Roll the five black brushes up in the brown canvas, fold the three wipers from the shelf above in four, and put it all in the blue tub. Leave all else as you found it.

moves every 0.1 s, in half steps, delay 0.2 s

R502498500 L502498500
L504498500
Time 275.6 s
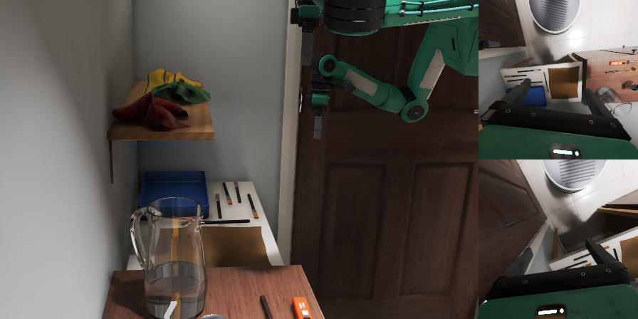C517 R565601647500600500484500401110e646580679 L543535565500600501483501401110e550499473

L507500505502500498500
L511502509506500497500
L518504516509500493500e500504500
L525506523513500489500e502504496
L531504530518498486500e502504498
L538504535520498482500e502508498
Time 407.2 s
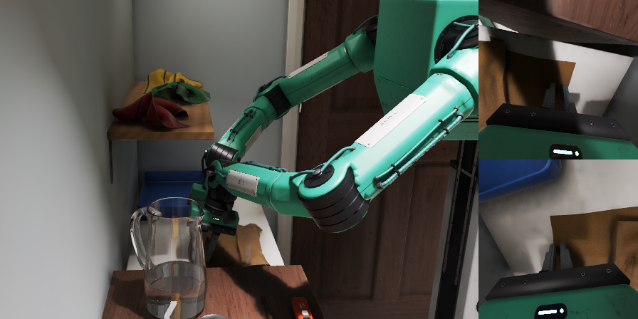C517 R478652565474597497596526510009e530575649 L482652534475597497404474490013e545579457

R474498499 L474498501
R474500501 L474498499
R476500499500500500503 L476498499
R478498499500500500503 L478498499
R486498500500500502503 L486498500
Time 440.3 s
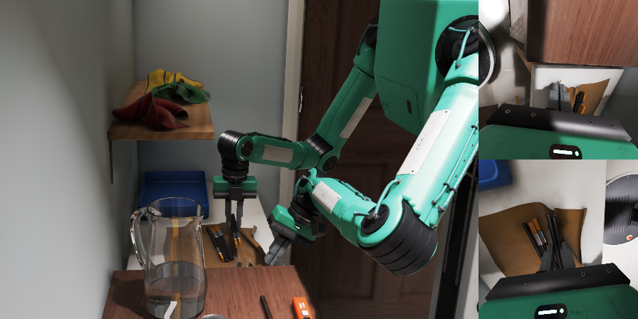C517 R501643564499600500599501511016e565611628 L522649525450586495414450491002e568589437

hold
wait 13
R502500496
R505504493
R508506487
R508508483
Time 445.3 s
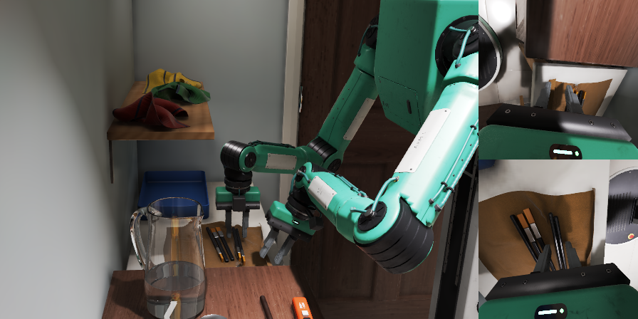C517 R503649559500600500599500511032e567613625 L523647526456590495411456491030e566588438

R498490538500500500503 L468492528501500472500
R496494548 L458498533502500470500
R496496554 L451504537504500470500
R496498550 L454504535503498472500
R497498540 L462502530503498476500
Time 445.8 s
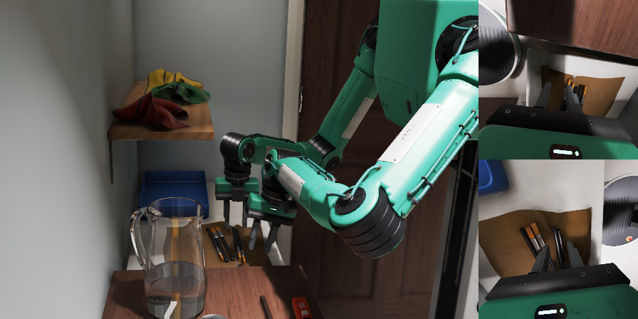C517 R503645567499600500599501511036e568612631 L515644532479598497403479490030e556584446

R498498530 L473500521504500484500
R500498520 L482502512503500490500
R501498510 L491500505501500494500
L500498502
hold
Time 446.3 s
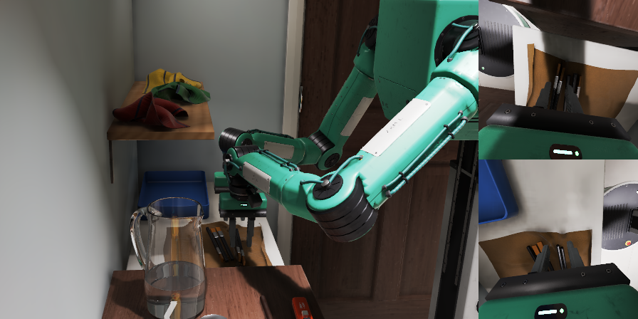C517 R501645578500600499599501511036e569611639 L506646540499600500401499489030e549583456

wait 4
L502498498
hold
hold
hold
R502502498500500500497 L501502506500500500496
R502506498500500500495 L500504514
R502508498 L501506522500500500496
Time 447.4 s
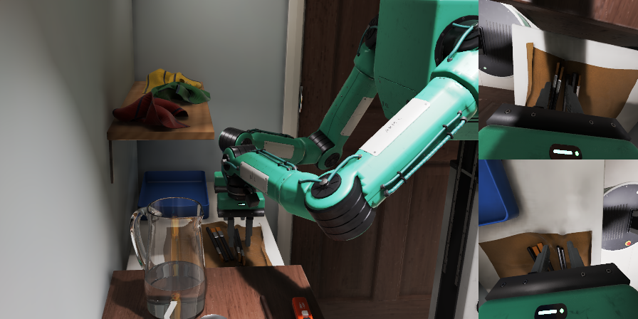C517 R501645578500600500599501511036e569611639 L505645540500600500401500489030e548583457

R504510498 L503508529
R504512498 L503508525
R502512498 L502508518
R502510498 L501508510
R502510498 L502510502
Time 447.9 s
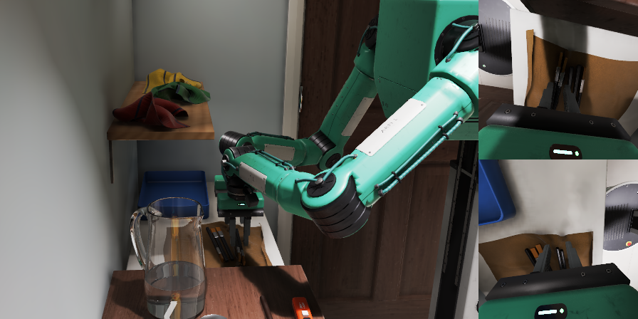C517 R502648578500600500599500511031e570611639 L505648545501600500401500489022e547585462

R502510500 L502510498
R502510500 L502508498
R502508500 L502506500
R502504498 L502504500
hold
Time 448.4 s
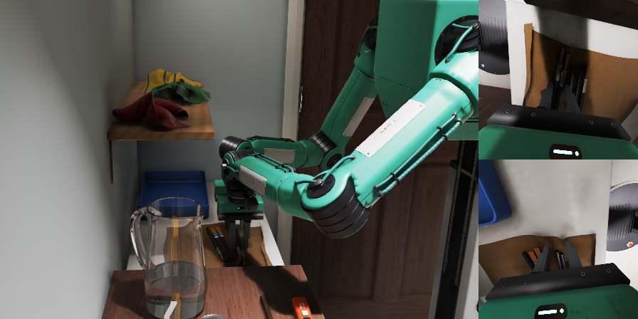C517 R502652578500600499599500511031e571611639 L505651547501600500401501489022e547586464

hold
hold
hold
L500498498500500500496
hold
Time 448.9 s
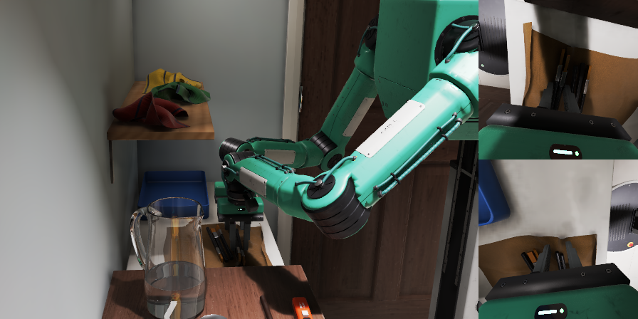C517 R502652577500600500599500511031e571612639 L505651547501600500401501489022e548586464

L502498500500500502496
hold
L502498500500500500496
hold
hold
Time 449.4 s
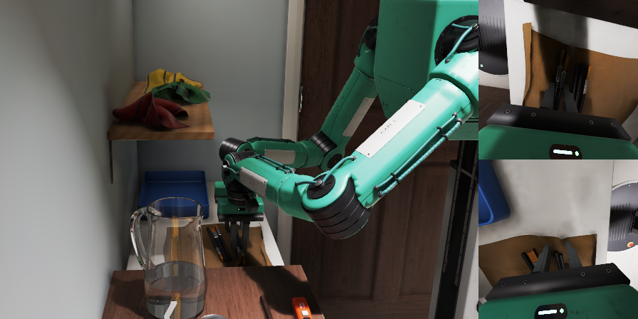C517 R502652577500600499599500511031e571612639 L505651547500600499401500489016e548586464

hold
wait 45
R502500500
R502502500
R502504500
R500506500
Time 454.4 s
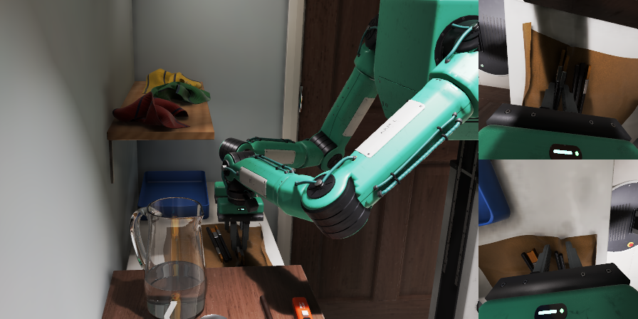C517 R502653577500600499599500511031e571612639 L505651547500600500401500489016e548586464

R500506500
hold
hold
R502504500
hold
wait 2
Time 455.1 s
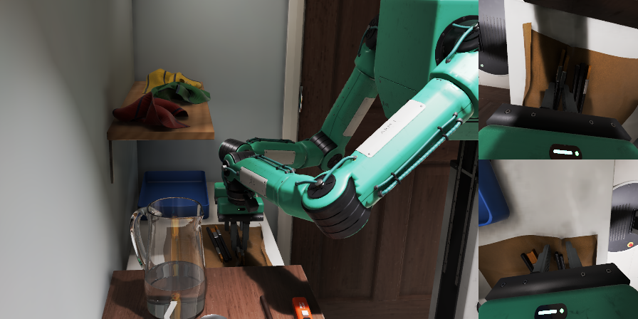C517 R502653577500600500599500511031e571612639 L505651547500600500401500489016e548586464

L502498498
L503498492
L503496488
L501496488
L501496490
L503496490
L503494488
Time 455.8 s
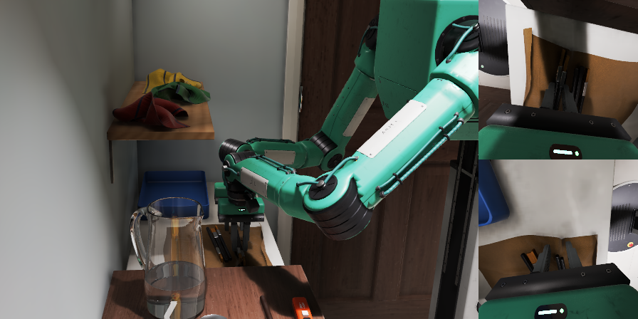C517 R502653577500600500599500511031e571612639 L506651545500600500401500489016e548586462

L501496488
L501496488
L503496488
L503498488
L503498490
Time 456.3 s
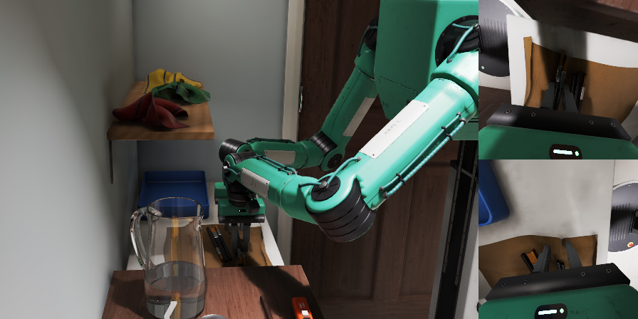C517 R502653577500600500599500511031e571612639 L506650542500600500401500489016e549585460

L503498490
L501498488
L501498488
L503496488
L503496490
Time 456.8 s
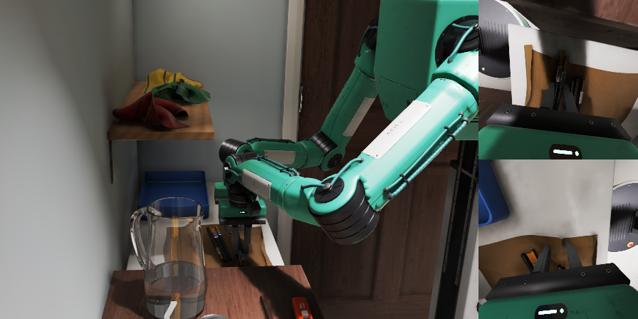C517 R502653577500600500599500511031e571612639 L506650539500600500401500489016e550585457

L503498490
L503498488
L501498488
L501498492
hold
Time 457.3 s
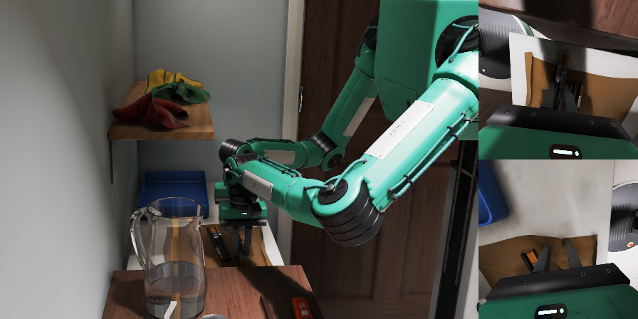C517 R502653577500600500599500511031e571612639 L507650536500600500401500489016e551585454

hold
L502498500
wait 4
L502496500
L502492500
L502488498
L504486498
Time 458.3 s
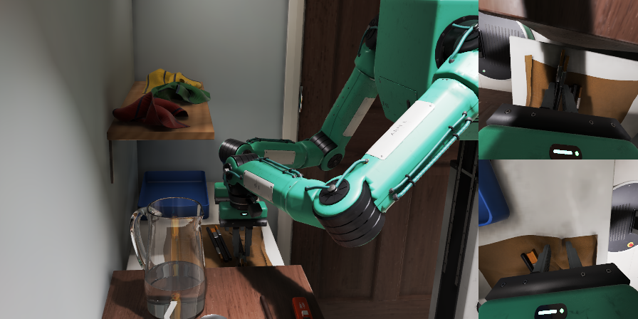C517 R502653577500600500599500511031e571612639 L507649535500600500401500489016e551584453

L504482498
L504480498
L504482498
L504486500
L502488500
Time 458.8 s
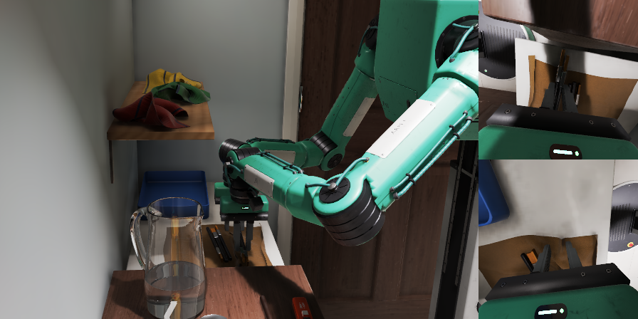C517 R502653577500600500599500511031e571612639 L507645534500600500401500489016e551583452

L502490498
hold
hold
hold
R504498500500500504500 L506498501500500504500e498494496
R508492503499500508500 L510496501499500506500
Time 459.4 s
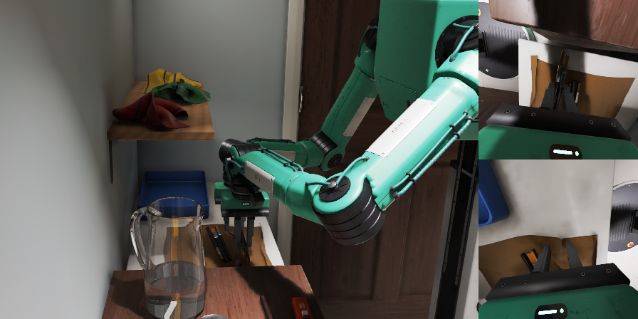C517 R502653577500600500599500511031e571612639 L508643534500600500401500489016e550582451

R510480503499500512500 L516492502499500510500
R513472506498500514500 L522492503500500514500
R517464506498500518500 L526490501500502520500
R519460506497500522500 L530488502497500522500
R517464506500500520500 L528490501498500518500
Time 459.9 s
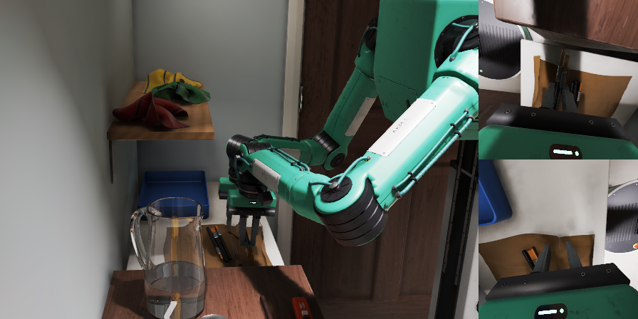C517 R503650578492600499599508511031e574612642 L510642534493600499401492489016e552582449

R513470506500502516500 L522492503498500516500
R509478505499502510500 L516494500499500512500
R508484503499500508500 L512496499499500508500
L508496501
R504496500 L506498501
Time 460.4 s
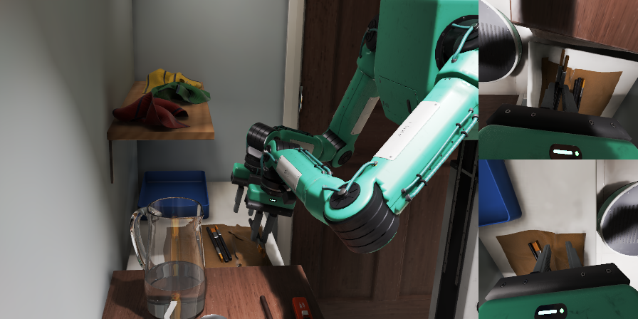C517 R507641580476597498597524510031e580611648 L517639535476597498403476490016e555584446

R502498500
hold
hold
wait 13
R503498506500500502500 L497502508500500496500
R505496513500500504500 L494506517501500490500
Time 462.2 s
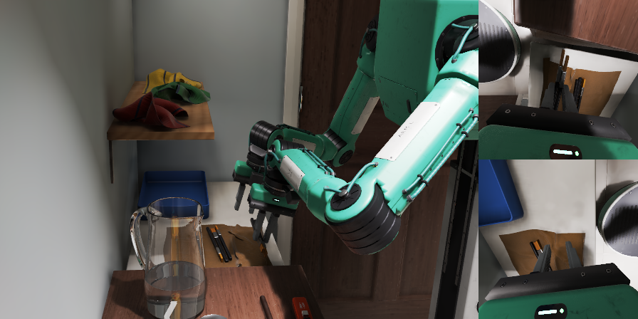C517 R508640580474597497596526510031e581611649 L518639535475597497404475490016e555584446

R506494521499500506500 L489512527502500484500
R505494525499500508500 L484516532502500480500
R505492529499500508500 L484518536502500480500
R507492529499500508500 L484520534502500480500
R505494523499498506500 L487520529502500484500
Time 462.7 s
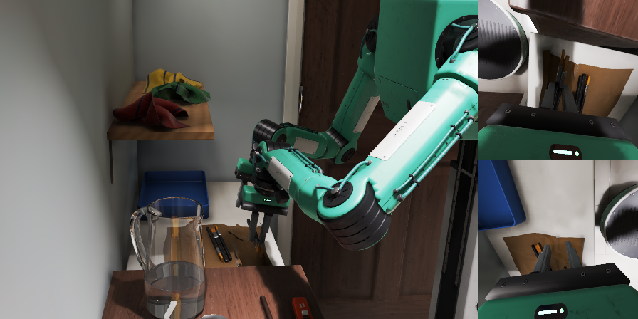C517 R508639584470595497595530510031e584610654 L515642540486599498402486489016e552585452

R504496519500498504500 L491518523501500488500
R503496512500500502500 L496516516
R501498508 L499514506
R501498506 L502512504502500500500
R502498504 L502510502
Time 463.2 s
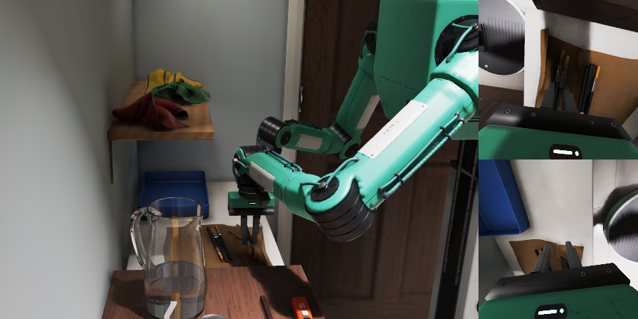C517 R509638590466594496593534510031e588608660 L511648548500600499401500489016e549586462

R502498502 L502508502
hold
L502500500
hold
hold
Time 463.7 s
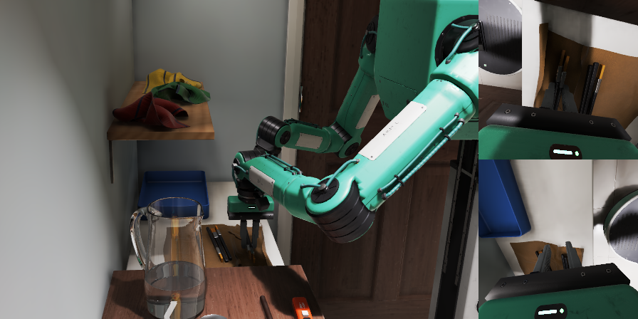C517 R509638592466594496593534510031e588607661 L511651549500600500401500489016e550587463

hold
hold
R502498498
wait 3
L502500498
L502502498
hold
L502500500
L502502500
hold
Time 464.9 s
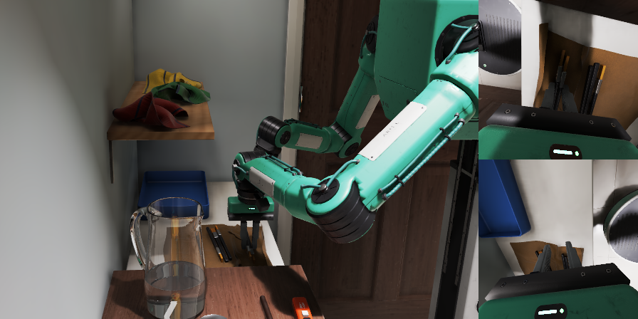C517 R509638591466594496593534510031e588608661 L512651549500600500401500489016e550588463

hold
L500502498
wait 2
L504502498
L510502499
L516502500
R502498498 L518502498
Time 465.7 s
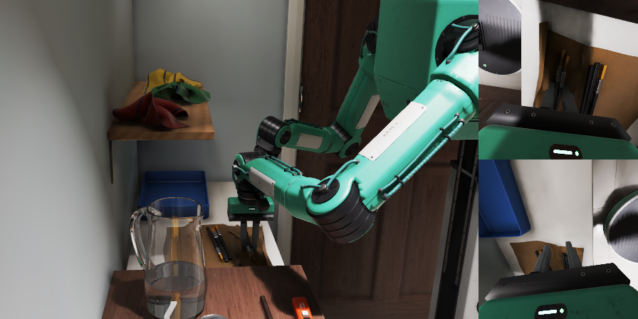C517 R509638591466594496593534510031e588608661 L512652549500600500401500489016e550588464

L520502498
L520502500
L518502500
L514502500
hold
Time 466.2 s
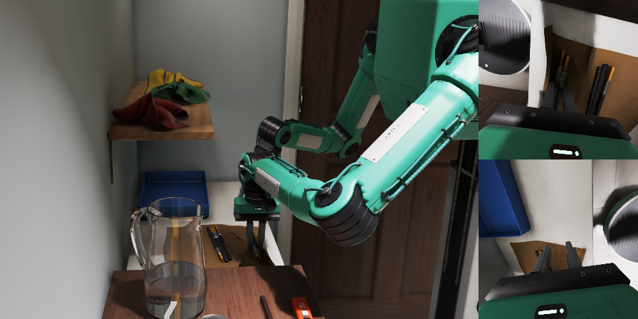C517 R509638591466594496593534510031e588608661 L516652549499600500401499489016e551589463

hold
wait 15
L502498498
L500496498
L498492500
L496488502
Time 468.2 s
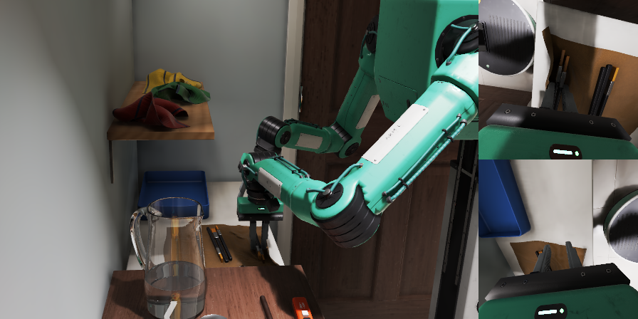C517 R509638591466594496593534510031e588608661 L517652549500600500401500489016e552589462

L488488503
L482492502
L476496501
L474498501
L480502500
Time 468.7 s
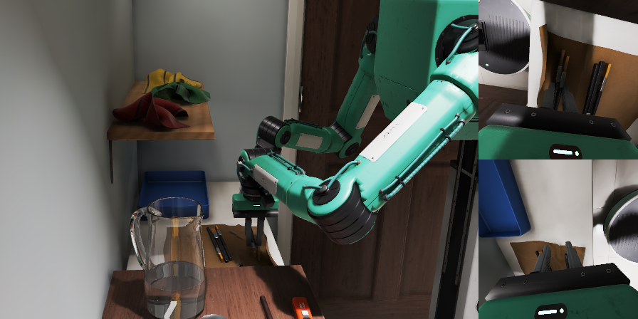C517 R509638591466594496593534510031e588608661 L514650550500600500401500489016e550588463

L488504501
L494506499
L500506500
hold
L502502498
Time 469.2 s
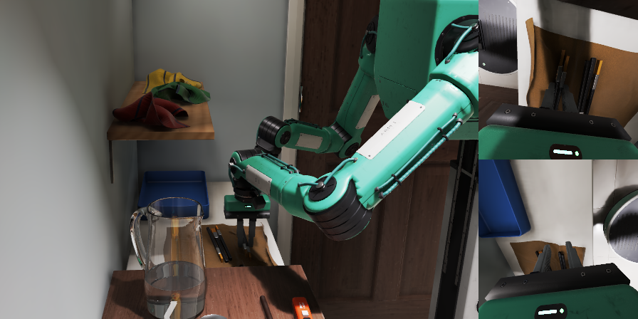C517 R509638591466594496593534510031e588608661 L509651550500600500401500489016e549587465

hold
hold
hold
L502500500500500500510
hold
hold
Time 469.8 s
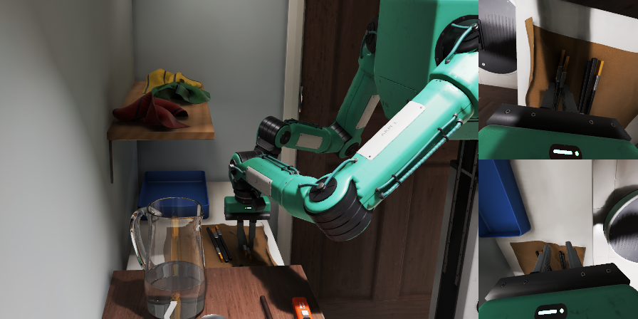C517 R509638591466594496593534510031e588608661 L509652550500600500401500489016e549588465

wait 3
R500498498 L502492498
R498498496 L502488498
R497498494 L500482498
R495498489500500500505 L502478496
R490500483500500496500 L508474487500500502500
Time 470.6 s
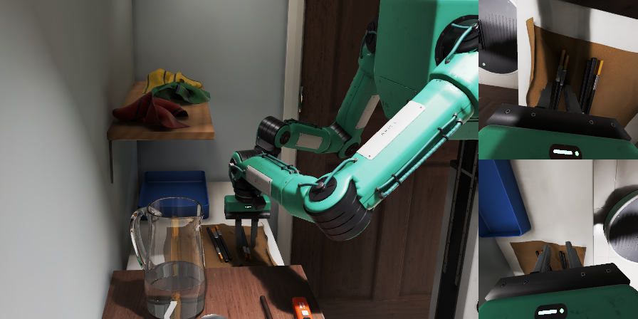C517 R509638591466594496593534510031e588608661 L509651550500600500401500489026e549587465

R483502474501498492510 L515474478500500504503
R476504461504496486500e456512448 L522476466499500508500
R473506453504496482505e443512437 L527480457499500510500
R469510442503494476500e430506427 L537486444499500512500
R465512437505494472500 L542490438498500514500
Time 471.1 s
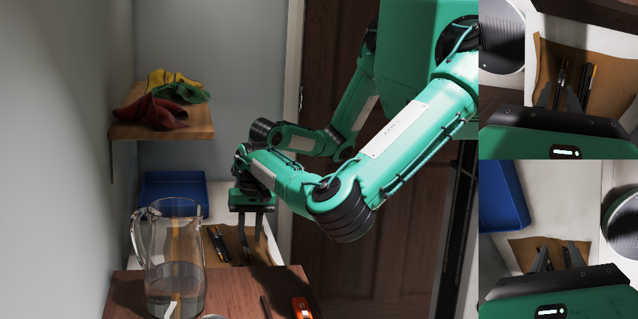C517 R505639585472596497595528512041e581610653 L512644546496600500401496489029e550586459

R468512434505494474500 L541494440499500512500
R472512434502492480500 L536494448499500510500
R475514437502492484500 L531494461497500508500
R479514441501494490500 L526496471498500504500
R486512450500496496500 L518498482500500502500
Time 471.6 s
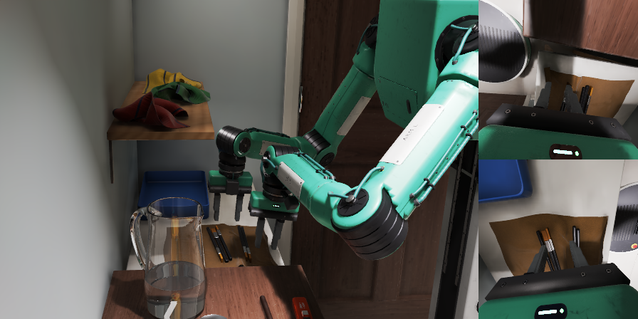C517 R496643568495600499598505519046e563609633 L521642530485599499402485489029e559585442

R493508459 L513498491
R498506470500498500500 L509498495
R498504480 L506500497
R497502490
hold
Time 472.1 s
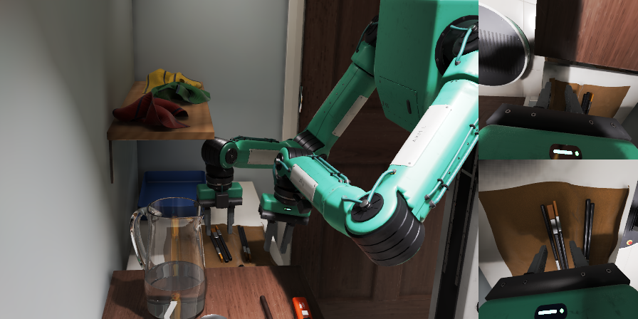C517 R492646555500600501597500522046e556607621 L526642525482598498402482489029e562584437

R502498502
hold
hold
hold
R500498502500498500500 L500498502
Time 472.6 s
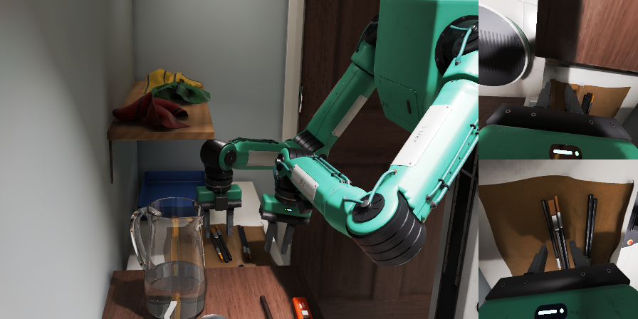C517 R491647554500600500597500523046e555607620 L526642525483598498402482489029e563584437

hold
R502498502
L502498502
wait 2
R502502502
R502506502
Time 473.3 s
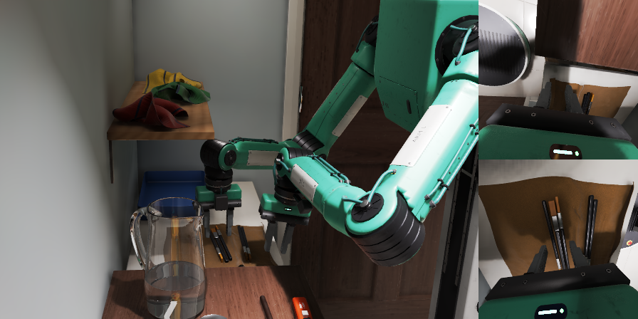C517 R491647554500600501597500524046e555607620 L526642526483598498402482489029e562584437

R502510500 L502498500
R502512500
R504514500
R504516502
R502512500
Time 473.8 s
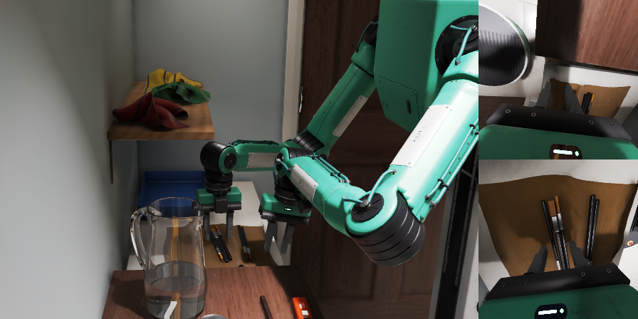C517 R491649554500600500597500524046e556607620 L526642526483598498402482489029e562584437

R502508500
hold
hold
hold
R502498500500500500496
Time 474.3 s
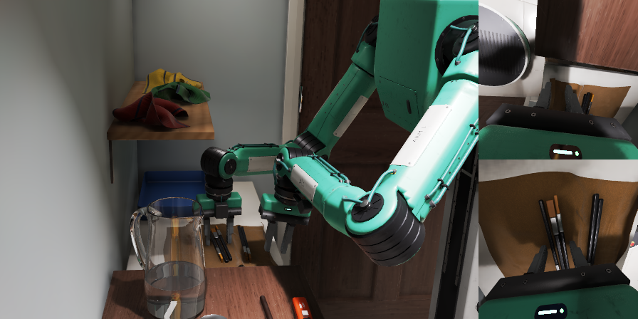C517 R492652554500600501597500524046e556608620 L526642526483598498402482489029e562584437

hold
R502498500500500500496
hold
R502498502500500502496
hold
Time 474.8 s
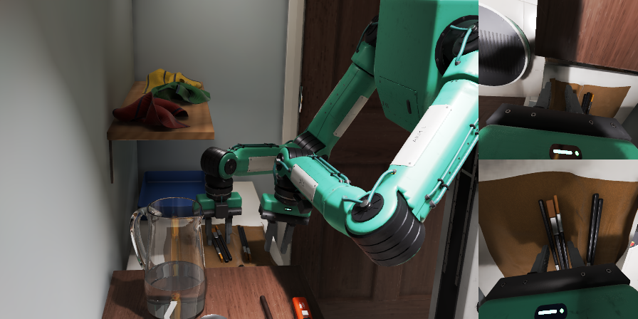C517 R492652554500600501597500524038e556608620 L526642526483598498402482489029e562584437

R502498500500500500496
R502498500
R502498500498500500496
hold
R502498500500500500496
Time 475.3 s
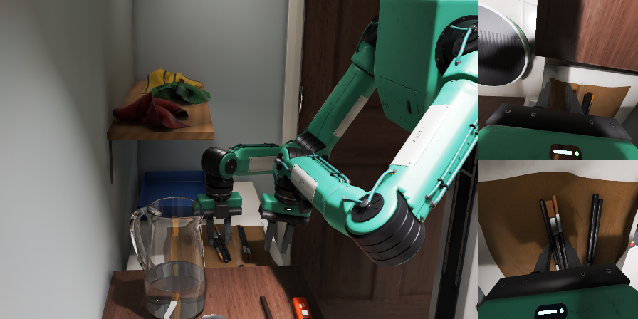C517 R492652554500600500597500524029e556608620 L526642526483598498402482489029e562584437

hold
hold
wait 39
R502494502
R504490502
R506486501500502500500
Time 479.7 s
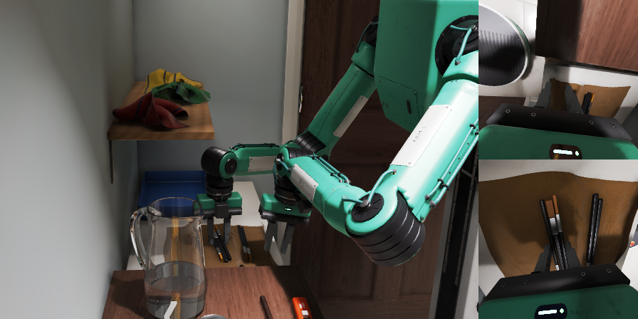C517 R492652554500600500597500524029e557608620 L526642526483598498402482489029e562584437

R510484501500504500500
R516486502500506500500
R524490503500508500500
R528494501500508500500
R528496501500510500500
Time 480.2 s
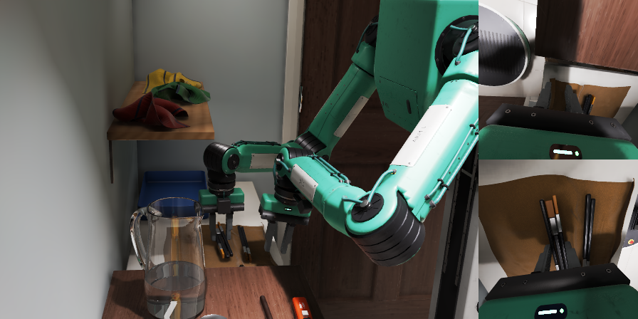C517 R494649554500600500598500521029e557608621 L526642526483598498402482489029e562584437

R528500501500510500500
R524500501500508500500
R518502502500506500500
R512504501500504500500
R506504501
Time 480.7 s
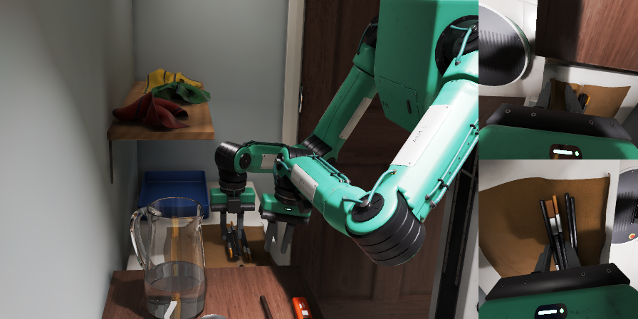C517 R501649555500600500599500512029e563611622 L526642526483598498402482489029e562584437

R504502500
hold
hold
R502498500
hold
hold
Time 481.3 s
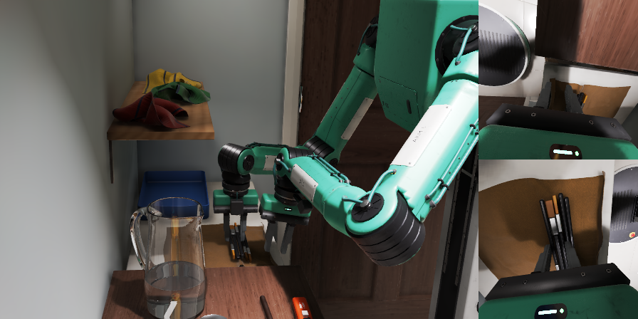C517 R502650555500600500599500511029e564611622 L526642526483598498402482489029e562584437

R502498500500500500512
hold
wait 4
R500494502
R502488502500500500497
R505484507
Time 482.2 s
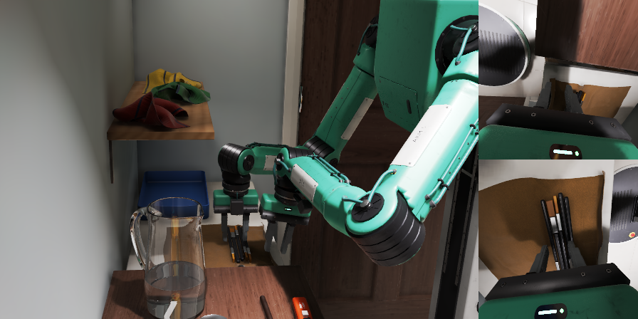C517 R502650554500600500599500511041e564611622 L526642526483598498402482489029e562584437

R509482513500500500496 L502500502500500498500
R515482524e514504514 L502500502501500494500
R524482537500500500496 L502500504501500492497
R532484550 L504500504501500490500
R537488561500500500497 L503502506499500490500
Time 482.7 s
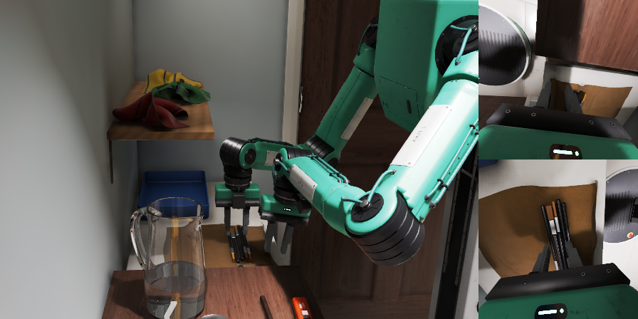C517 R504646557500600500599500511033e565612624 L526642526485599499402485489029e562584438

R543494565 L501502506499500488500
R543498565 L501502506501500488500
R538500555 L503502506501500490500
R531500544 L504504504501500492500
R523500531 L504504504501500494500
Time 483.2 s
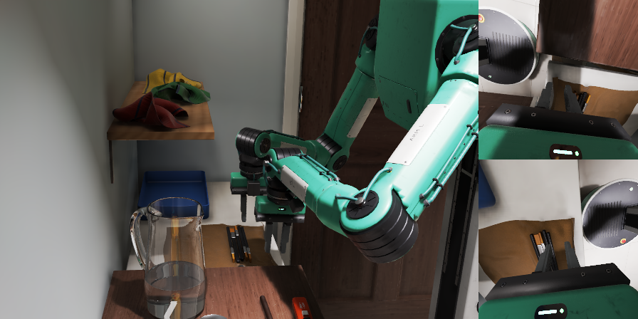C517 R514643573500600500599500511026e575613639 L526643527495600499401495489026e560584440

R518502520 L504504502
R511502511
R507502505 L502502500
hold
hold
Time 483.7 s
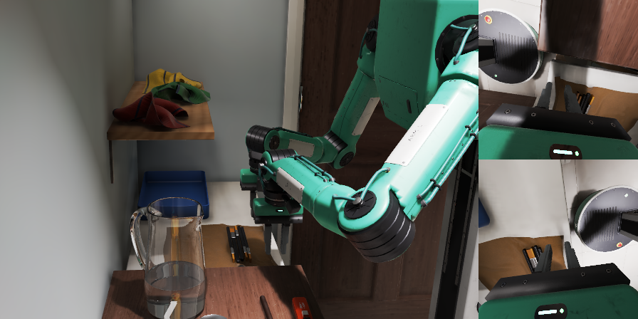C517 R519644581500600500599500511026e581612647 L527644528500600499401500489026e560585441

hold
R502502498 L502502502500500500497
R504506498500500500497 L504508502500500500496
R504510498 L504514504500500500497
R504514498 L504518504
R504514498 L504518502
